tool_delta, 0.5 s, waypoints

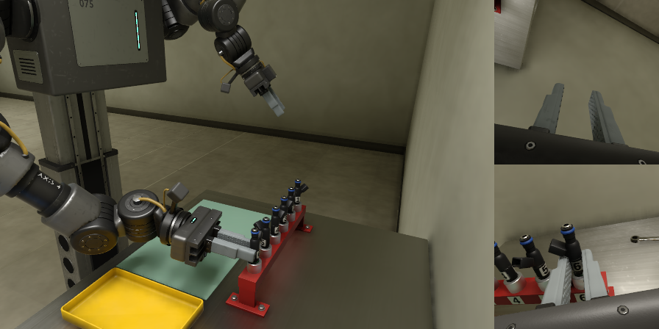R 11 342 486, 95 14 -27, -28 0 -96, 14. L 91 190 921, 61 79 -2, 14 -9 99, 31. Camera 438, 1 36 93, 100 -2 0

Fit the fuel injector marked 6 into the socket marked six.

R482500503501496499486 L499499502500500500500
